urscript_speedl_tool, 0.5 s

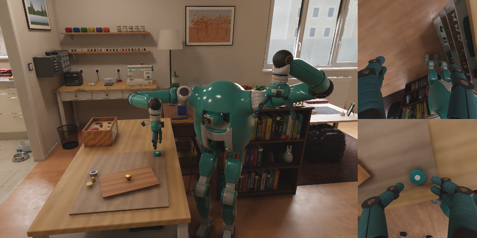R -130 581 1189, 0 100 -1, 14 1 99, 56, tips 0 -37 145, 12 36 147, -12 36 146. L 395 327 911, 0 100 0, -91 0 42, 126, tips 0 75 145, 12 -74 147, -12 -74 147. Base. Camera 662, 0 34 94, 100 1 0

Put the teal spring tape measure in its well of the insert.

speedl(in_tool([-0.001, -0.001, 0.018, -0.01, -0.01, 0.02]), a=5) # right
rq_move(141) # right
set_thumb([0.000, 0.000, 0.000]) # right
set_index([0.000, 0.000, 0.000]) # right
set_middle([0.000, 0.000, 0.000]) # right
speedl(in_tool([0.000, 0.000, 0.000, 0.00, 0.00, 0.00]), a=5) # left
rq_move(0) # left
set_thumb([0.000, 0.000, 0.000]) # left
set_index([0.000, 0.000, 0.000]) # left
set_middle([0.000, 0.000, 0.000]) # left
set_base([0.000, 0.000, 0.000])
